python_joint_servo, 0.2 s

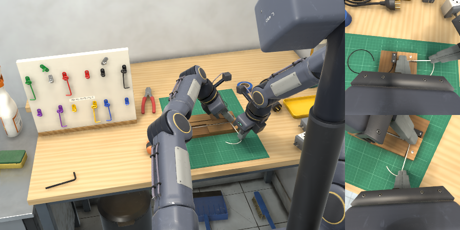R joints -7 31 -8 107 -22 23 -1, 525 -194 27, 36 11 -93, 29 -96 0, 0. L joints -20 85 27 22 -11 73 -73, 619 -196 34, -10 -58 -81, -99 16 0, 0. Torso joints 504. Camera -367 334 863, 77 -25 -59, -34 -94 -4
right.servo_j([-0.122, 0.535, -0.141, 1.866, -0.392, 0.400, -0.015])
right.gripper.move(0.000)
left.servo_j([-0.346, 1.492, 0.471, 0.382, -0.191, 1.269, -1.278])
left.gripper.move(0.000)
torso.move(0.504)

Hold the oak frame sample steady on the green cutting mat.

right.servo_j([-0.180, 0.546, -0.186, 1.881, -0.405, 0.379, 0.061])
left.servo_j([-0.346, 1.492, 0.470, 0.384, -0.193, 1.268, -1.278])
